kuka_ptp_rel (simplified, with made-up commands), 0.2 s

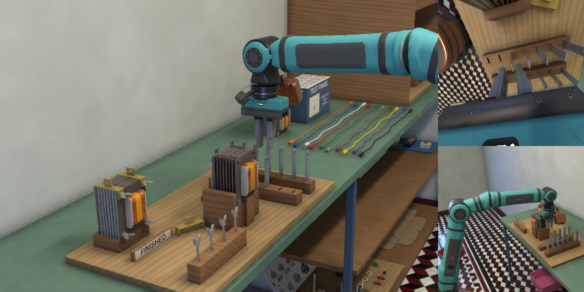R joints 0 14 81 0 84 82, 803 5 172, 0 0 -100, 99 15 0, 18. Base. Camera -61 1214 653, 61 -73 -31, -77 -64 -3

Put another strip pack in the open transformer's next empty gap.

PTP_REL {A1 0.15, A2 0.12, A3 1.43, A4 0.00, A5 -1.55, A6 -0.15}
